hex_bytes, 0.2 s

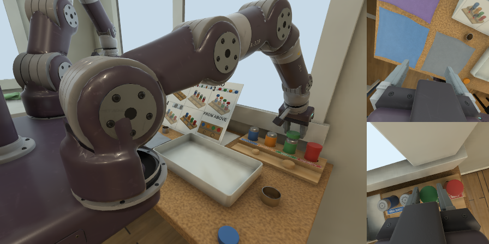R 428 277 617, 38 87 33, 65 0 -76, 45. L -318 147 864, 5 100 7, 83 0 -57, 94. Base. Camera 393, 1 37 93, 100 -2 0

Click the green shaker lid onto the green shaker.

7EF7F881A800800800A13800800800800800800000800800800
